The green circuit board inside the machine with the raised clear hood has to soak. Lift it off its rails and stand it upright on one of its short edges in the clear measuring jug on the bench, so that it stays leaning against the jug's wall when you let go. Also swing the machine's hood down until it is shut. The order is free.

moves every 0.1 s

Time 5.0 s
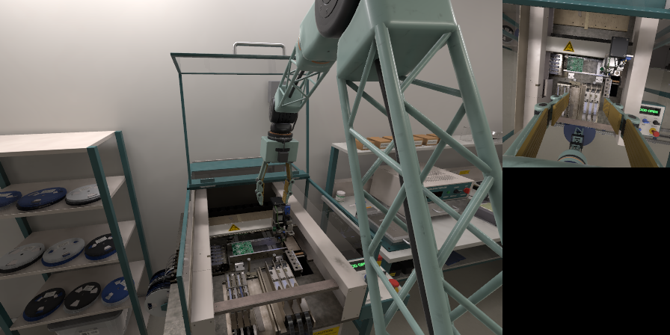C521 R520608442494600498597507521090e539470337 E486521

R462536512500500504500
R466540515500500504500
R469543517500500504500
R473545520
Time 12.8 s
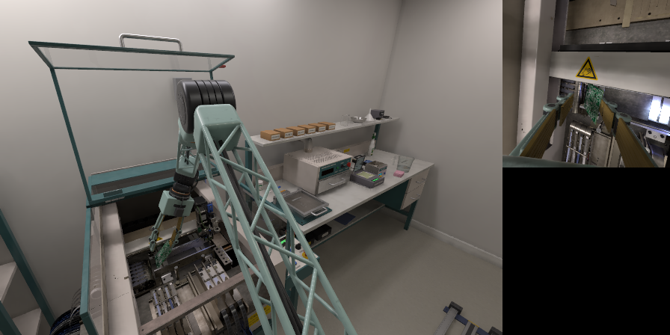C522 R401669443465591476575542551060e473514385 E465522

R500500500500500500460
R500500500500500500460
R500500500500499500469
hold
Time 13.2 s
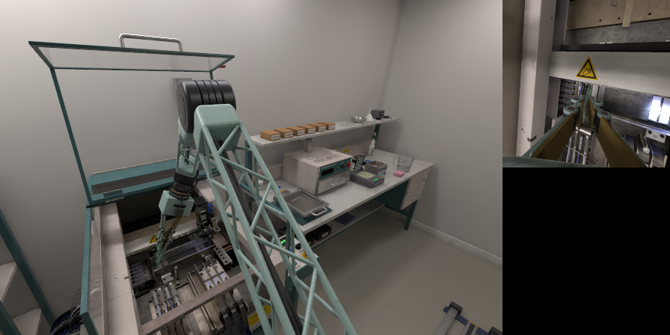C522 R401669443465591476575542551004e473514386 E465522

R500500500500500500500
R500501499
R502496500
R504489502
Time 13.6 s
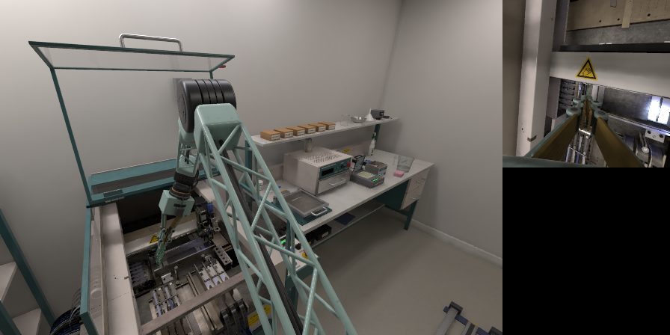C522 R401669443465591477575542551000e473513385 E465522

R507478500501500498500
R508470498502500497500
R508462493503500494500
R509455490504500492500
